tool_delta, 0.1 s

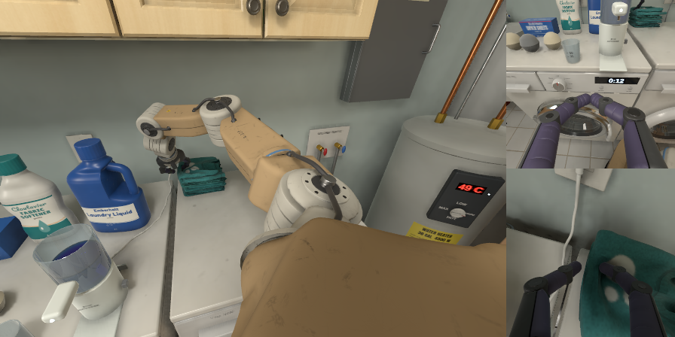R -293 419 676, -13 77 62, 88 -19 42, 24, tips 0 -21 146, 0 20 146. L -311 439 -38, -32 41 85, 93 0 36, 0, tips 0 7 145, 0 -7 146. Base. Head -75 32. Camera 500, 0 52 85, 100 0 0

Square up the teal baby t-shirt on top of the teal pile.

R501499499502499504501t500499500i500501500 L500500500500500500500t500497499i500503499 B500500500
